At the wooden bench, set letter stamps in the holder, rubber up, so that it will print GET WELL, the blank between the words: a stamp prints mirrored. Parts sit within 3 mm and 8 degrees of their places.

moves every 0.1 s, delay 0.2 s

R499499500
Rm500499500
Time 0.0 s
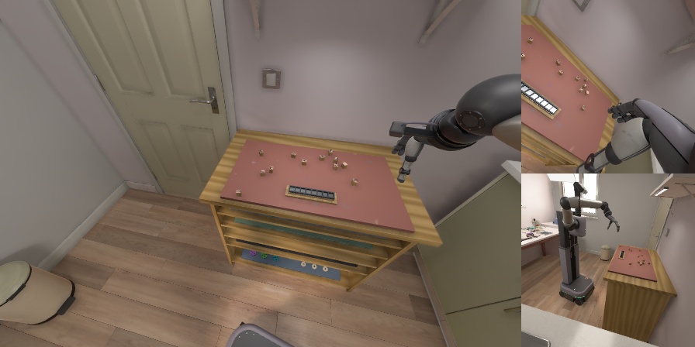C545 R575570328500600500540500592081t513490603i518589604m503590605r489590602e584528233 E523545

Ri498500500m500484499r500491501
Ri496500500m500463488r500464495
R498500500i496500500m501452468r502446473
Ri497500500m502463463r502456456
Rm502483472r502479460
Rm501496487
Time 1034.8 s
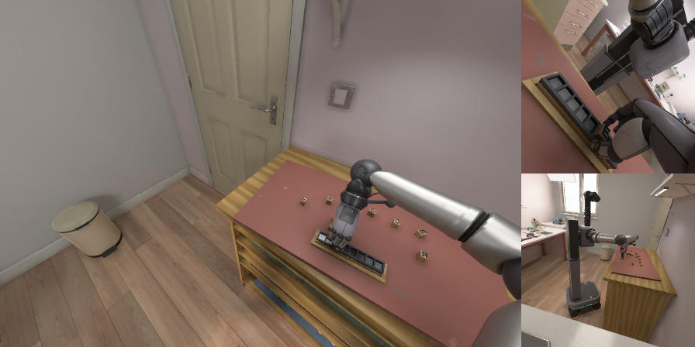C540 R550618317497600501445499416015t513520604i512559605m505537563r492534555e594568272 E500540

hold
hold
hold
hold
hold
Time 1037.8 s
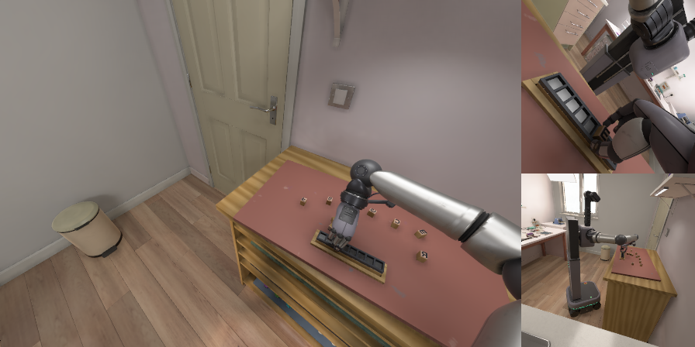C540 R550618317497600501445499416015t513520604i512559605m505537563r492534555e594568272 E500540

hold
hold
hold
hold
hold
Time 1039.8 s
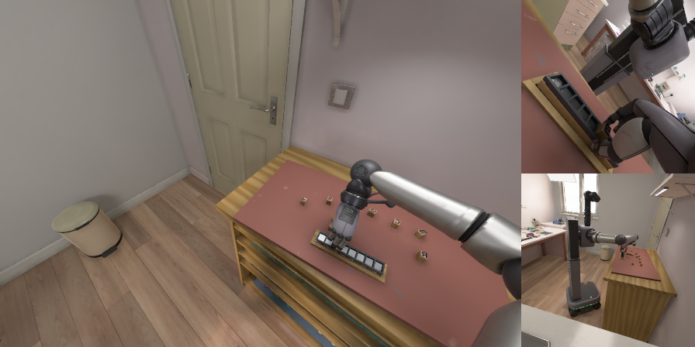C540 R550618317497600501445499416015t513520604i512559605m505537563r492534555e594568272 E500540

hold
Rt500494500i500506500
Rt500491500i500508500
R499500499
Rt500496500
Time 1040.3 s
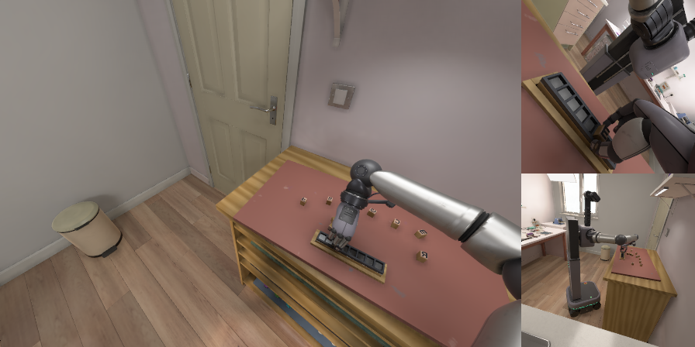C540 R550618317497600501445499416016t512519604i512559605m505537563r492534555e594568272 E500540

Rt500499500
Ri501498500
R500500500
R500502500
R501504499i500497500
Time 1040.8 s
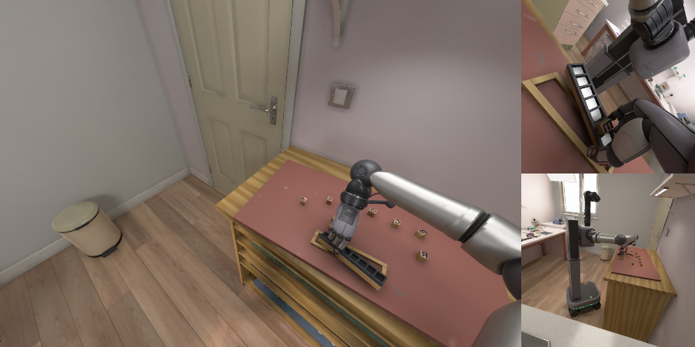C540 R550618316497600501445499416029t512512604i512569605m505537563r492534555e594568272 E500540

R502506498i500496500
R503507497500500499500i500495500
R506507496
R509506494499501498500
R511504492499501498500i501495500
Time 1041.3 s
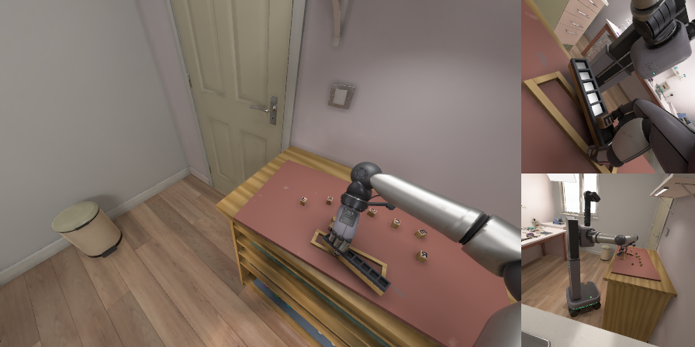C540 R551620316497600501445499416029t512512604i512569605m505537563r492534555e595569272 E500540

R511502492499501498500
R509500494
R505499495500501499500i500501500
hold
hold
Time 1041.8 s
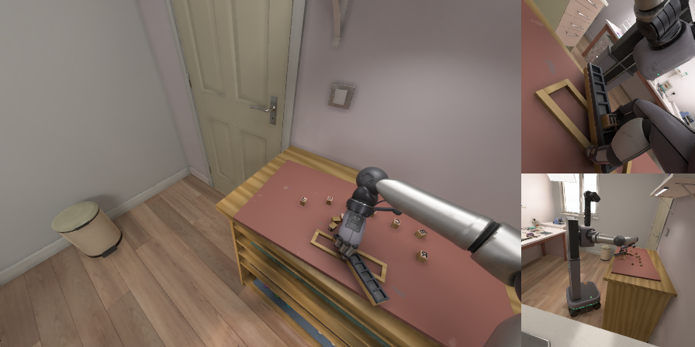C540 R555622313500600500444500417028t514511604i513565606m505537563r492534555e596570269 E500540

Rt499502500
Rt499502500
hold
Rt498502500
hold
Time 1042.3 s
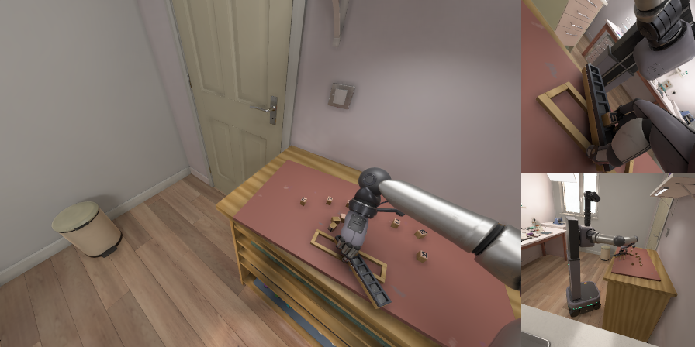C540 R556621313500600500444500417028t513512604i513567605m505537563r492534555e597570268 E500540

hold
Rt500507500i500493499m500500499
Rt502521496i502479496m500500497r500500498
Rt504534489i504466489
Rt504534488i504467488m500500497r500500497
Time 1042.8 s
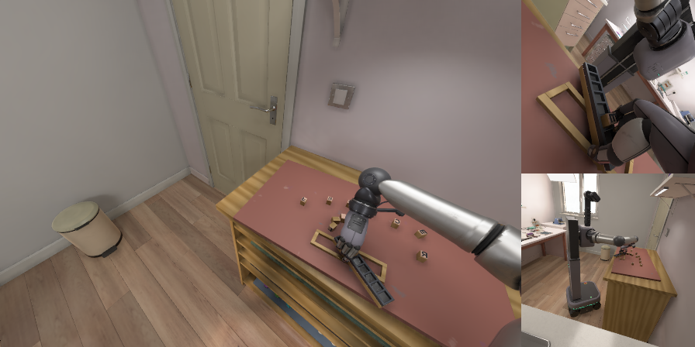C540 R556621313500600500444500417026t512513604i513566605m505537563r492534555e597570268 E500540

Rt506532487i503468487m500500497
Rt510533487i500469486r500500498
Rt515536484i500465483m500500497r500500498
Rr500500498
Rt517537483i504466484m500500497r500500498
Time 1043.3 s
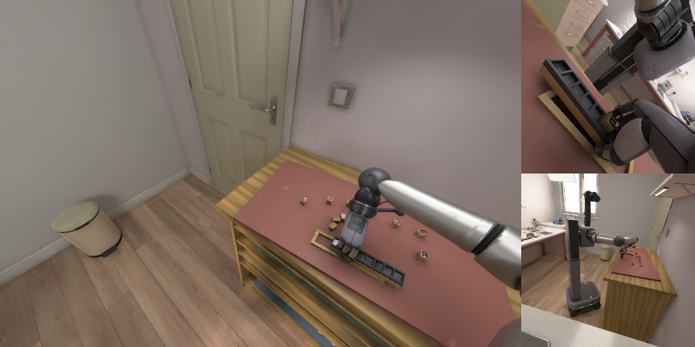C540 R556621313500600500444500417015t504521603i516559605m505537558r492534552e597570268 E500540

Rt516536484i504468485r500500498
Rt515535485i503470487m500500498r500501498
Rt513533487i503472489m500501498r500501498
Rt511532488i503473490
R500499500t510531488r500501499
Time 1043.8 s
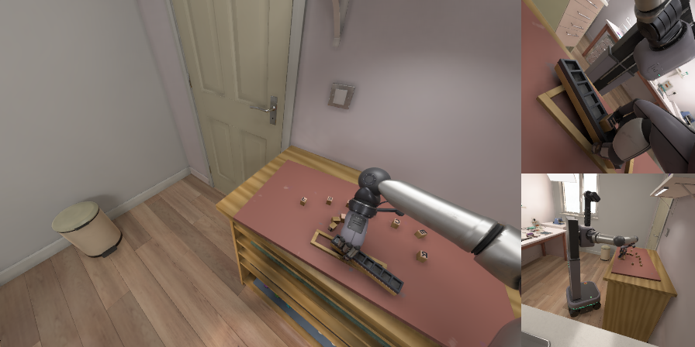C540 R556621313500600500444500417017t510519604i514559605m505537554r492534549e597570268 E500540

Rt508532487i499470487r500501499
Rt511536484i496465482
Rt514536483i496464480
Rt515537482i502463481
Rt512536483i504467485
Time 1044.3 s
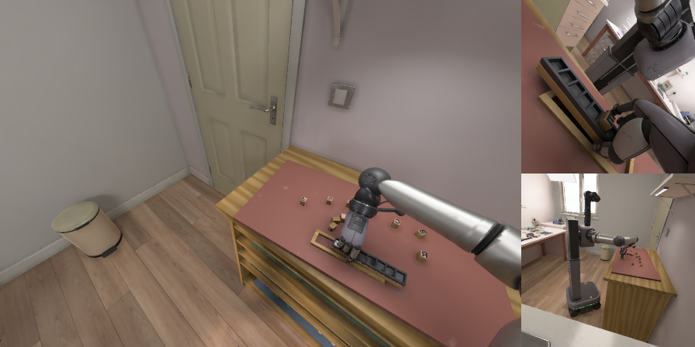C540 R556622313500600500444500417016t509521604i518560606m505538553r491536547e597570268 E500540

Rt507534485i505470488
Rt502531488i505473490
Rt499529490i505474491
R499498499t498527491i504475492
R499496499t499526491
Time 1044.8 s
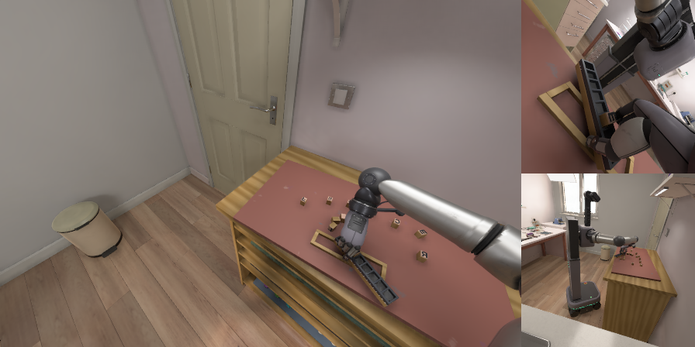C540 R556622313500600500444500417016t521520604i512560605m505538553r491536547e597570268 E500540

R499495499t504531488i500469487
R499494500t506530488i504471488
R499494500t505527490i504474491
R499495500t504526491i504476492
Ri503475491
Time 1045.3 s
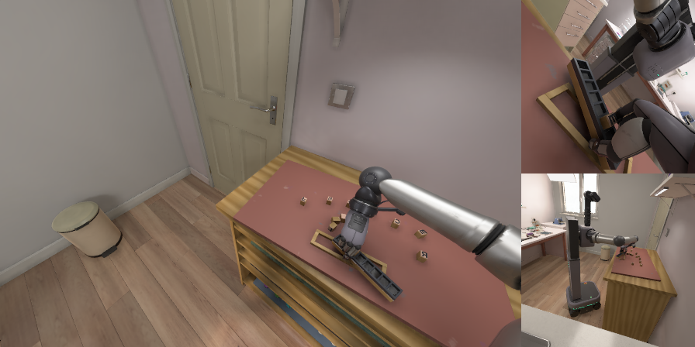C540 R556620313500600500444500417017t516520604i512560605m505538553r491536547e597569268 E500540

Rt504525491i504477492
R499498499t503524492
hold
Rt503526491i504474491
hold
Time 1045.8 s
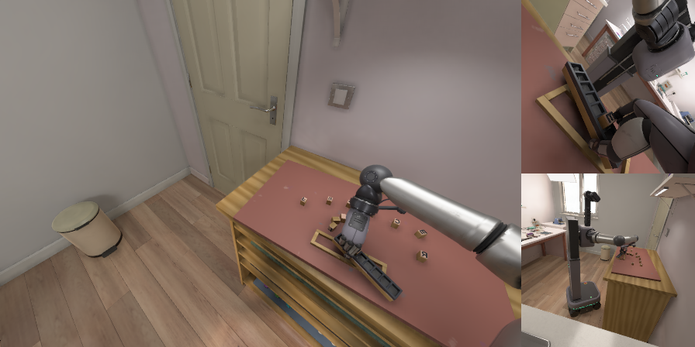C540 R556619313500600500444500417017t515520604i512560605m505538553r491536547e597569268 E500540

R499501500t504524492i504477493
R499502500t504523493i504479494
R499504500t504521494i503480494
R499505499t505520494
R499505499i501481494
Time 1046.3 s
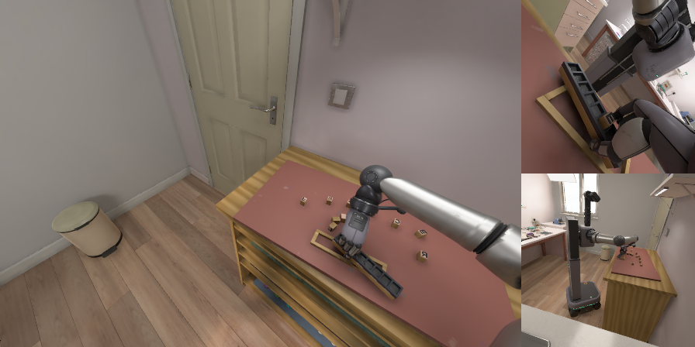C540 R556620313500600500444500417017t513520604i514560605m505538553r491536547e597569268 E500540

Rt506520495i502482495
Rt505519495i502482495
hold
hold
Rt503512498i501489498
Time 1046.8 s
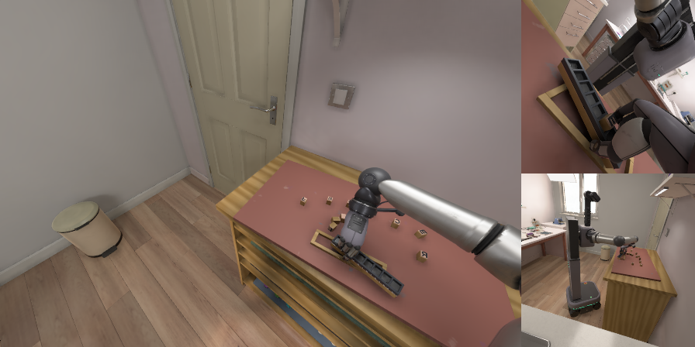C540 R556621313500600500444500417017t513519605i513560605m505538553r491536547e597570268 E500540

Rt501502500i501499500
Rt500499500i500502500
Rt501498500i500503500
R499497500t501496500i500504500
R499496500t501493500i500506500m500500502r500499501e500504501
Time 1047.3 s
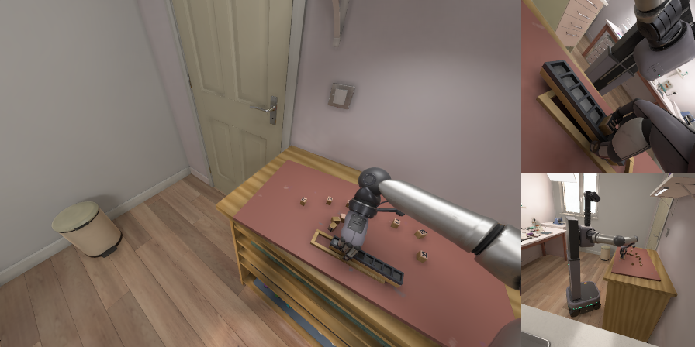C540 R556621313500600500444500417018t512518605i513560605m505538553r491536547e597570268 E500540

Rt501490499i500510499m500499505r500499504e500504501
Rt502491499m500498506r500498505
Rm500499506r500498505
Rt503497500i499501500m500500505r500499505
Rt503502501i499498501
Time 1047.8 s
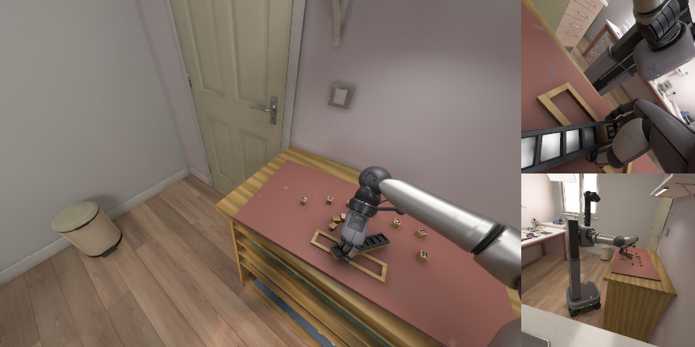C540 R556620313500600500444500417035t511507604i514572605m505537557r492534550e597570268 E500540

Rt502510501i499491501m500500501
Rt502517500i500485500m500500498r500501498
Rt502521498i501481498r500500497
Rm500500497
Rt503515498i500487498m500500497r500500498
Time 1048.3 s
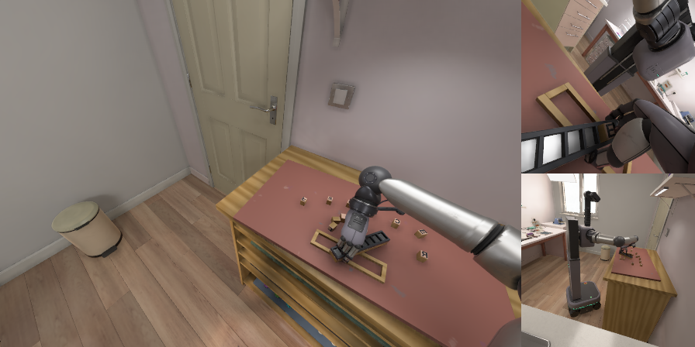C540 R556620313500600500444500417033t511508605i513570606m505537561r492534555e597570268 E500540

Rt503509499i500491499r500500498
Rt503505500i500495500m500500497r500500498
Rt503502500i500498500r500500498
Rt502501500i499499500m500500498r500501498
Rt502500500i499500500r500501499
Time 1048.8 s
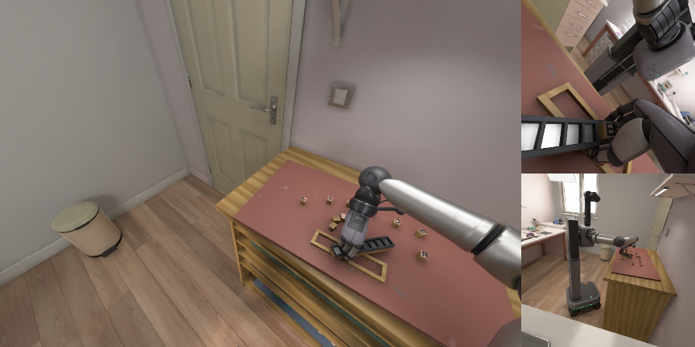C540 R556620313500600500444500417026t511512604i514566605m505537557r492534551e597570268 E500540

Rt501500500i499501500m500500501r500501501
Rt502500500m500500503r500500502
Rt502500500i499501500r500500503
Rm500500503
Rr500500502
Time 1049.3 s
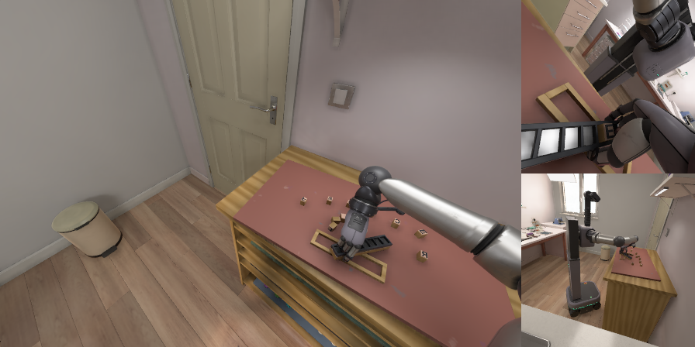C540 R556620313500600500444500417030t511510604i513568606m505537556r492535550e597570268 E500540

Rm500500502
Rr500499501
R500499499500498500500t503505500i500495499
R503499500500490500500t503511500i501490499
R507498501500481500500t503517499i501484498m500500497r500501498
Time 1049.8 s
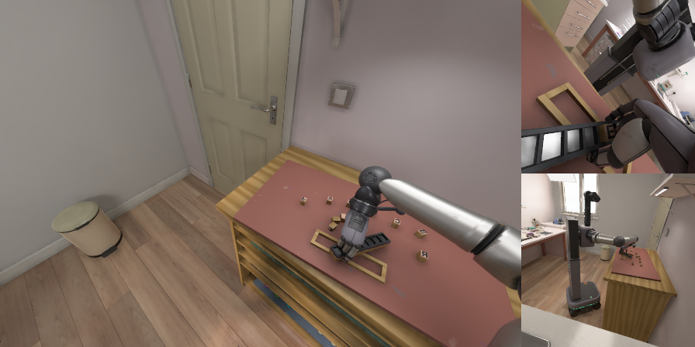C540 R556620313500600500444500417032t510508604i513570606m505537560r492534553e597570268 E500540

R511498503500469500500t503518498i501484498r500500498
R514498504500461499500i500484497r500500498e489486514
R515498504500456499500t503512498i500488498m500500497r500500498e487480514
R516497504500456499500t503508499i500492499r500500498e488476510
R513497503500462500500t503505500i500495500r500500498e490479507
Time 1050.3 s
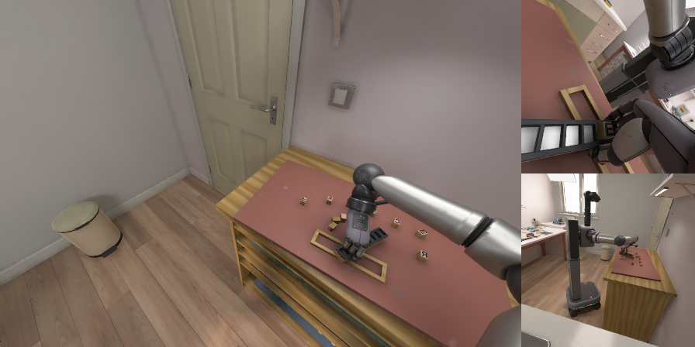C540 R560620313500600500472500404025t511514604i513565605m505537557r492534551e595569272 E500540

R510497502499472500500t503503500i500497500m500501499r500501498e493483503
R506498501500484500500t503502500i500498500r500501500e496489501
Rt503501500i500499500m500500502r500501501
R500499499500498499500t502501500m500499503r500500503
Ri499499500m500499503
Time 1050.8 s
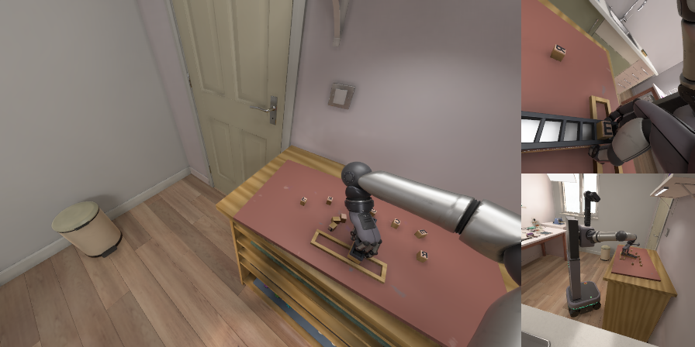C540 R565620315500600500522500402025t511513604i513565605m505537555r492535549e591561275 E500540

Ri499499500m500500503r500499503
hold
Rt503508499i500492499
Rt504516498i501484497m500500499r500500499
Rt504523495i502477494m500500497r500500498
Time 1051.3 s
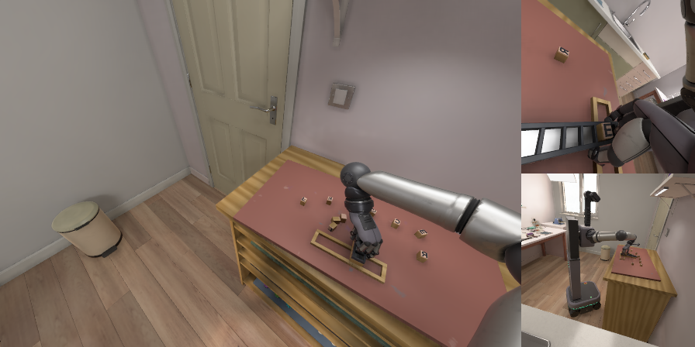C540 R565620315501600500524500403028t510512604i513567606m505537559r492534552e591560275 E500540

Ri502480495
Rt504523495i502479495m500500497r500500498
Rm500500498r500500498
Rm500500498
Rm500500498r500501498
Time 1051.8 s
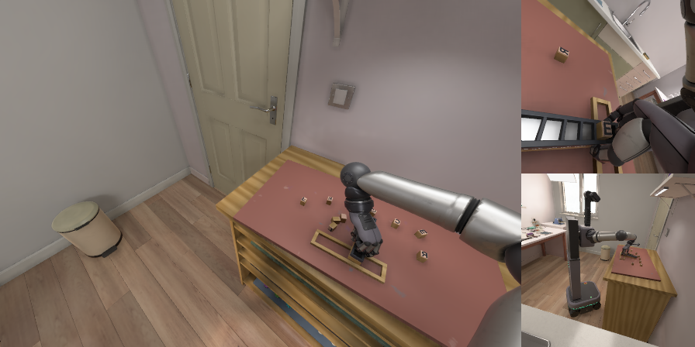C540 R565620315501600500524500403021t510516604i514562605m505537556r492534551e590560275 E500540

hold
Ri501480494m500501498r500501498
R499498500t505520495
R499496500r500501499
R499493500e499494498
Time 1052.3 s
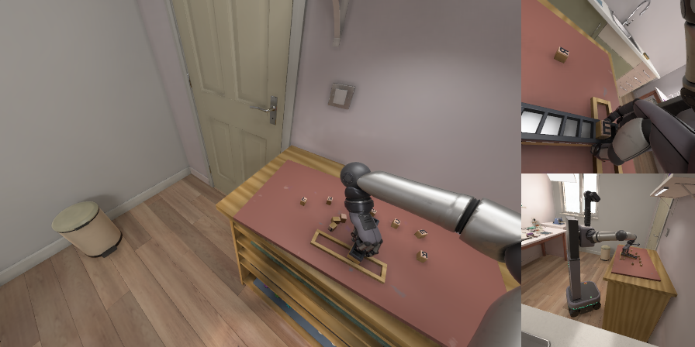C540 R565620315501600500524500403019t510517604i514561605m505537553r492535548e590560275 E500540

R499490499e498491498
R499488499e498490498
R499489499e498490498
R499491499e498492498
Re499495498
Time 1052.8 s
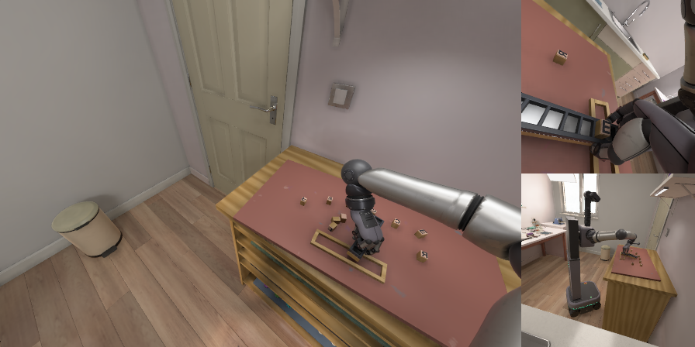C540 R565617315501600500524500403019t510518604i513560605m505538552r492536547e590558274 E500540

hold
R499498500
hold
hold
hold
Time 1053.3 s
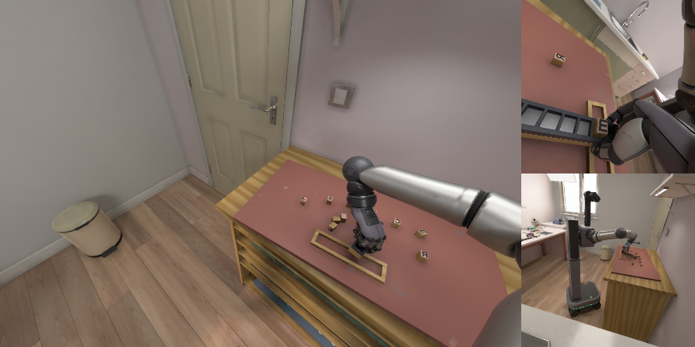C540 R565615315501600500524500403018t510518604i513560605m505538552r492536547e589555274 E500540

hold
hold
hold
hold
hold
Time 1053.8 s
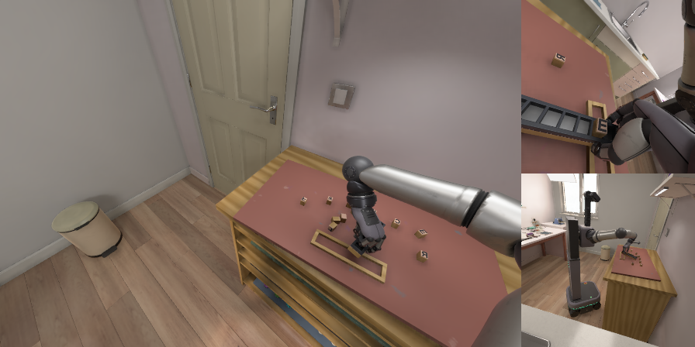C540 R565615315501600500524500403018t510518604i513560605m505538552r492536547e589555274 E500540

Rt506519495i502483495
hold
hold
hold
hold
